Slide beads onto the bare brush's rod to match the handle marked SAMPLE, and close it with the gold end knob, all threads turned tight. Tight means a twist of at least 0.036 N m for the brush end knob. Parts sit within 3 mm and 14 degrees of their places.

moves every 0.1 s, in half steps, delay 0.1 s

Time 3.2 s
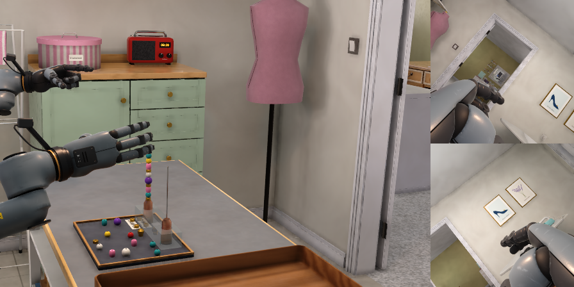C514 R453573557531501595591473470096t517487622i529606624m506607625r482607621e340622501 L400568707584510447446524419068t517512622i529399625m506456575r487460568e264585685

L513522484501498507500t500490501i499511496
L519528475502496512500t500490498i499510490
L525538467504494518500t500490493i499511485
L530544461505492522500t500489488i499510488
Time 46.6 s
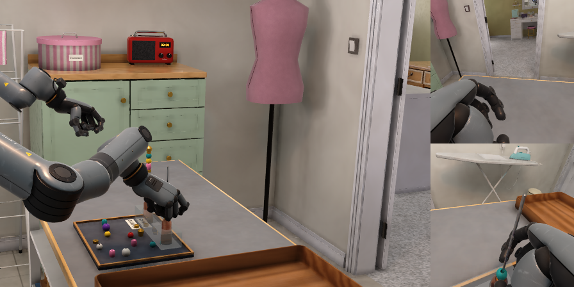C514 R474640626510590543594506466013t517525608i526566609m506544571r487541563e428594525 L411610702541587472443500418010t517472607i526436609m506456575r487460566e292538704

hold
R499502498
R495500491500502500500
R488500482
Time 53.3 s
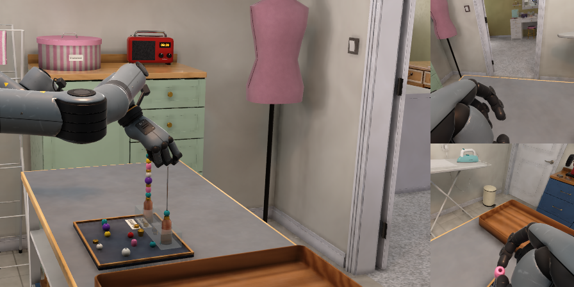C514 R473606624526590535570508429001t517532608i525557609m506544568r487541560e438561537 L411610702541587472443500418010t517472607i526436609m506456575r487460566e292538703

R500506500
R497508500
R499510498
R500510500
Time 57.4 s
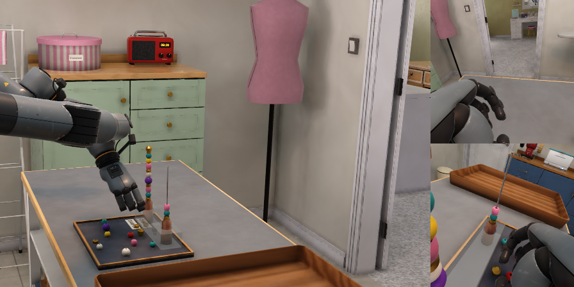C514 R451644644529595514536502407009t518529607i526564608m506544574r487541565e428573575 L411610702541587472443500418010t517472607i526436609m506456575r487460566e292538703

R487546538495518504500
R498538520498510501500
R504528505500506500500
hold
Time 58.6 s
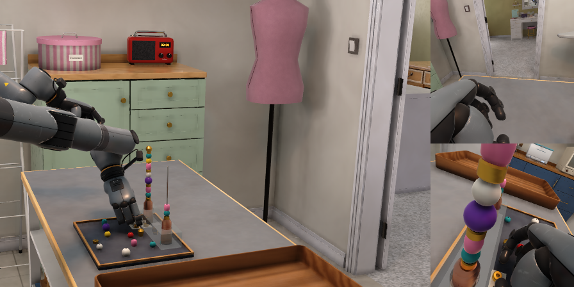C514 R452657650529596507524500403010t517528607i526565609m506544575r487540567e411580593 L412610702541587472443500418010t517472607i526436609m506456575r487460566e292538703

R500514500
R502508499
hold
hold
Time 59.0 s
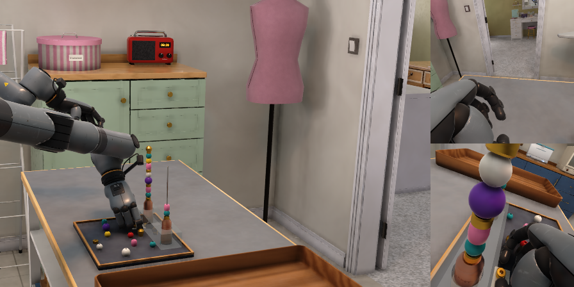C514 R452659650529595507524500403010t517527607i526565609m506544575r487540567e409581594 L411610702541587472443500418010t517472607i526436609m506456575r487460566e292538703

R500502500t500502500i500497500
Rt500505500i500495500
hold
Ri500495500
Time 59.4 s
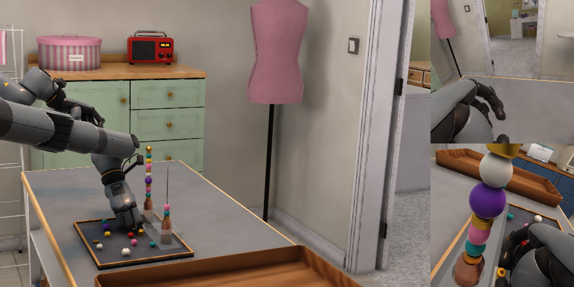C514 R452659650529595507524500403006t518530607i525562609m506544575r487540567e409581594 L411610702541587472443500418010t517472607i526436609m506456575r487460566e292538703

Ri500495500
Ri500495500
Rt500499500i500500499
Rt500500499i500498498m500500499r500500499
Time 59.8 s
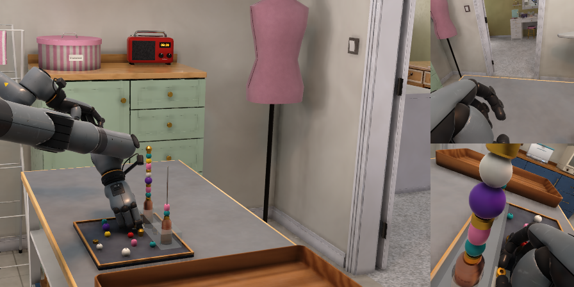C514 R452659650529595507524500403002t517532607i525557609m506544575r487540567e409581594 L411610702541587472443500418010t517472607i526436609m506456575r487460566e292538703

Rt500502499i500498498m500500497r500500497
R500500500
R500498500t501503499i500497499m500500497r500500497
R499490498501498502500m500500497r500500497
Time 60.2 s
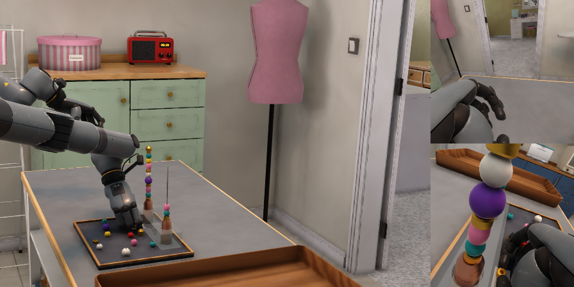C514 R452659650529595507524500403002t517532607i525556608m506544573r487540564e409581594 L411610702541587472443500418010t517472607i526436609m506456575r487460566e292538703

R498480494501496502500m500500497r500500497
R500462487500492500500t500502500i500498500m500500497r500500497
R503446478500488500500r500501498
R509430463498484501500
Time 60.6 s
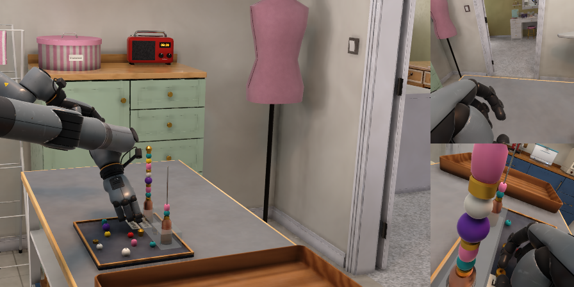C514 R452653648528596509529501404001t518532607i525556609m506544569r487540561e416579589 L411610702541587472443500418010t517472607i526436609m506456575r487460566e292538703

R513418452498482501500t500503499i500497499
R519416447500482500500i500496499m500500499e557436427
R525416445500482500500t501504499i500496498e547418427
R532418444498482501500m500500498r500501499e535414431 Le498500501
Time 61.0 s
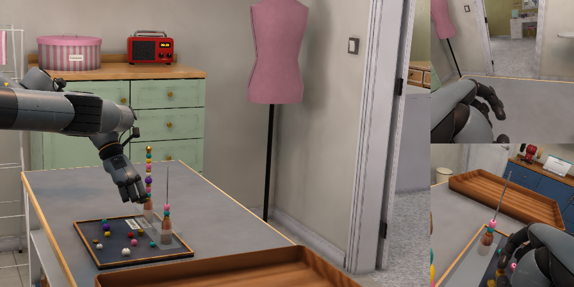C514 R455635638527595513542501409001t517532607i525556610m506544568r487541560e430567574 L412610702541587472443500418010t517472607i526436609m506456575r487460566e292538703

R535420444498482501500
R539422446498486501500
R543424451498488501500
R544436465500490500500
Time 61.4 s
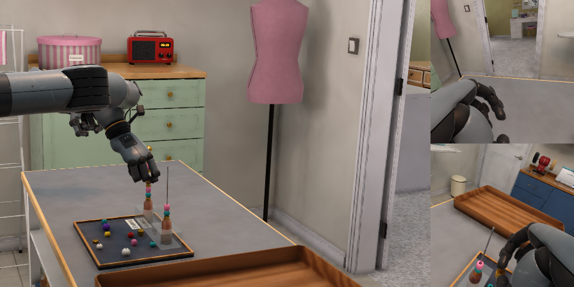C514 R463617626525596516553500415001t517532608i525556609m506544566r487542559e436551558 L411610702541587472443500418010t517472607i526436609m506456575r487460566e292538703

R539450479500494500500
R531466494500496500500
R521480504t500503499m500500501
R511492504r500499501
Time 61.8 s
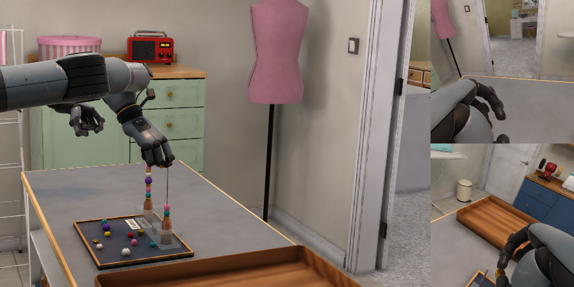C514 R470607622524596517557501418001t517532608i525556609m506544566r487542559e437544550 L411610702541587472443500418010t517472607i526436609m506456575r487460566e292538704

R503498500499500498500i500497499m500500502
hold
hold
R506502508494500487500
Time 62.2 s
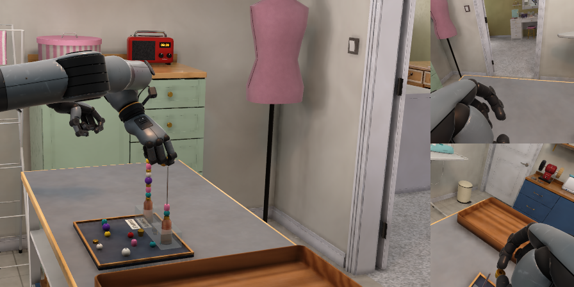C514 R471606622524596517557500418001t517532608i525556610m506544568r487541560e437544550 L411610702541587472443500418010t517472607i526436609m506456575r487460566e292538703

R513502513489500473500
R510500513490500477500
R506502508494502487500
hold
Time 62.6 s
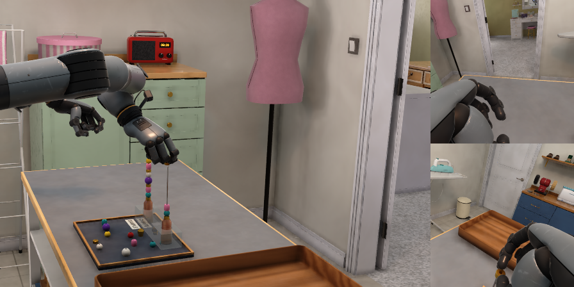C514 R474606625538592511556487418001t517532608i525556610m506544568r487541560e436543555 L411610702541587472443500418010t517472607i526436609m506456575r487460566e292538704

R500506497
R499508498
R500510500
R500508503
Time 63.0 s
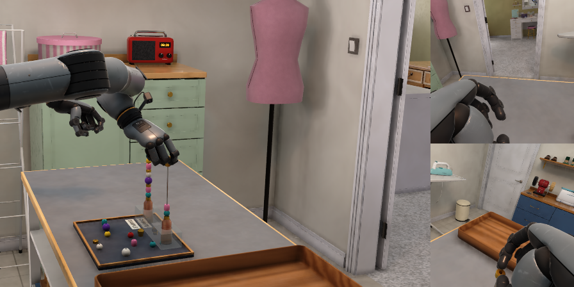C514 R474607624539591511555486418001t517532608i525556610m506544568r487541560e436544557 L412610702541587472443500418010t517472607i526436609m506456575r487460566e292538704

R498508501
hold
hold
hold
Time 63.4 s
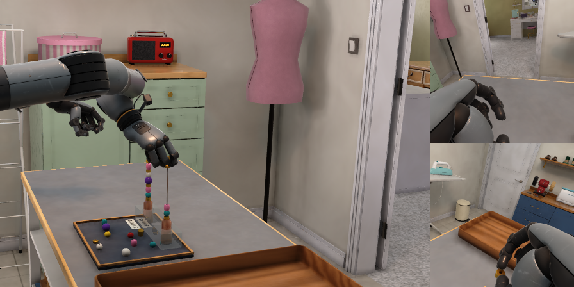C514 R474608625539591511555486418001t517532608i525556610m506544568r487541560e436544557 L411610702541587472443500418010t517472607i526436609m506456575r487460566e292538704

R500502500
hold
R500510500
R500518500
R500532500
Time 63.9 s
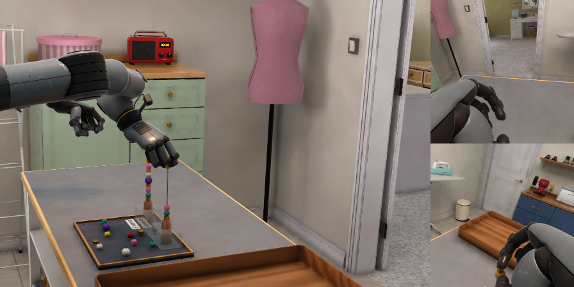C514 R474609625539591511555486418001t517532608i525556610m506544568r487541560e436545557 L411610702541587472443500418010t517472607i526436609m506456575r487460566e292538704

R500546500
R500562500
R500572500
R500566500
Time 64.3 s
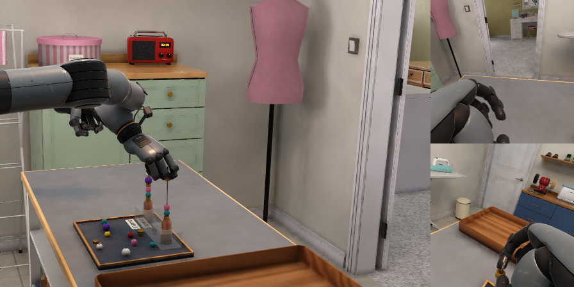C514 R474619625539592510555486418001t517532608i525556610m506544568r487541560e436549559 L411610702541587472443500418010t517472607i526436609m506456575r487460566e292538704

R498554501
R500536500
R500524500t501502499r500500501
R500512500t500501500i500499500
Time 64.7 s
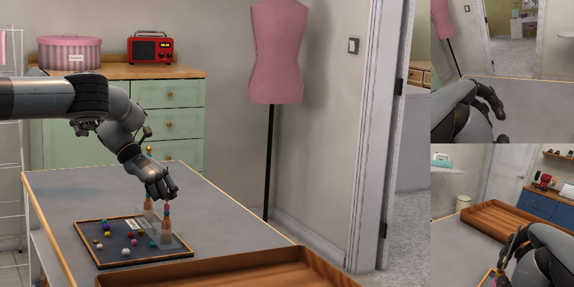C514 R474631625539592510555486418001t517532608i525556610m506544568r487541560e436556561 L412610702541587472443500418010t517472607i526436609m506456575r487460566e292538704

Rt500499500i500501500r500500499
Rt500498500i500502500r500500499
Rt500497500i500503500
Rt500496500i500505500m500500501r500500501
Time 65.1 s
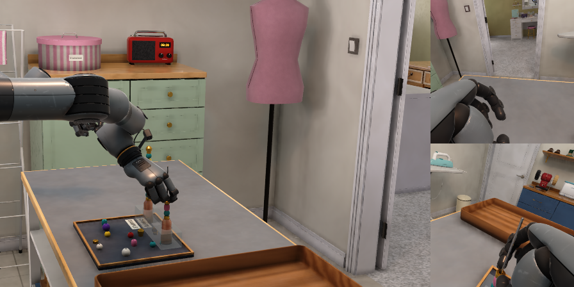C514 R474632625539591511555486418002t517532608i525556610m506544568r487541560e435556562 L411610702541587472443500418010t517472607i526436609m506456575r487460566e292538704

Rt500493501i501509499m500500504r500499504
Rt500496500m500500505r500499505
Rt500499500r500499505
Rm500500503r500500503
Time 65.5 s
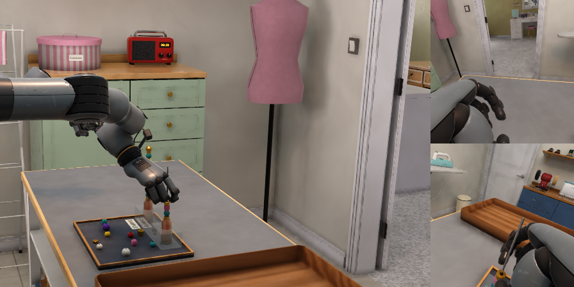C514 R474632625539591511555486418012t517526608i526564609m506544572r487540563e435556562 L411610702541587472443500418010t517472607i526436609m506456575r487460566e292538704

Rr500500502
hold
R499502498
R492502496
R481500492
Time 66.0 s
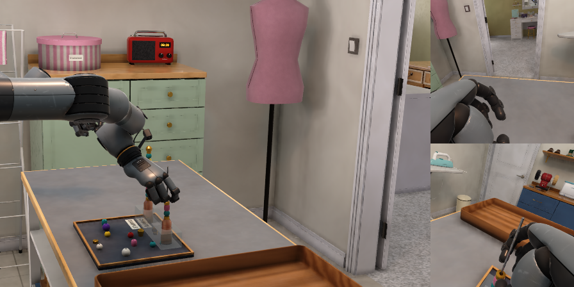C514 R474632625539591511555486418012t517527608i526566609m506544575r487540566e436556562 L411610702541587472443500418010t517472607i526436609m506456575r487460566e292538704

R465500495503500500500
R450504499504500502500t500498500i500502500
R432510508505500503500
R420516518507498502500
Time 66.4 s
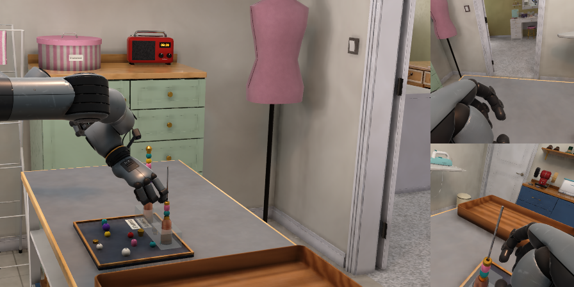C514 R465632624538592513555488417013t517526608i526567609m506544575r487540566e436556560 L411610702541587472443500418010t517472607i526436609m506456575r487460566e292538704

R414520527508498504500
R416524533509500505500
R417528537511500504500
R419534539511500504500
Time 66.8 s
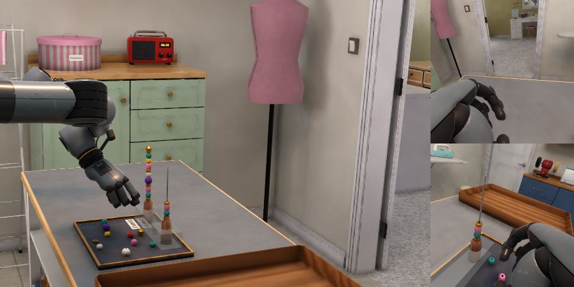C514 R446637630536591519556496417014t517525608i526568609m506544575r487540566e434559565 L411610702541587472443500418010t517472607i526436609m506456575r487460566e292538704

R426538538508498504500e477520549
R436542538508498504500e474516551
R455544533e475528540
R473546527504500502500e480534526
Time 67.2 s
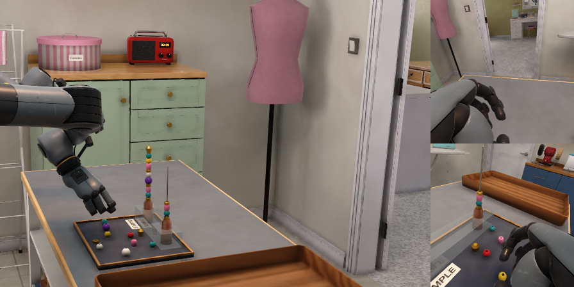C514 R431645639533591525557502418014t517525608i526568609m506544575r487540566e430564575 L411610702541587472443500418010t517472607i526436609m506456575r487460566e292538704

R492536516504500502500e487524516
R502524506
R504512502
hold
